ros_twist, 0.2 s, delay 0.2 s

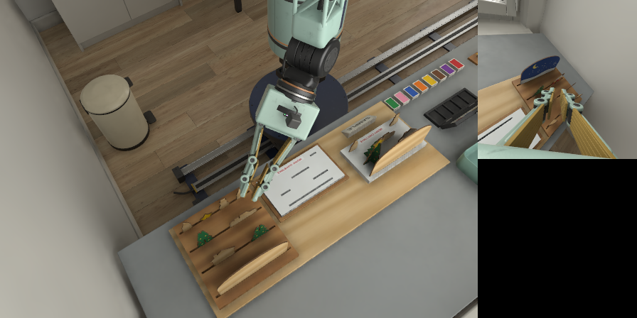R 555 -607 178, 27 -68 -69, -72 -62 33, 16. Camera 895 -783 965, -47 21 -86, 54 84 -8

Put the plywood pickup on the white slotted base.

twist: {linear: {x: -0.005, y: -0.012, z: -0.062}, angular: {x: 0.19, y: -0.57, z: -0.83}}
gripper: {position: 0.016}
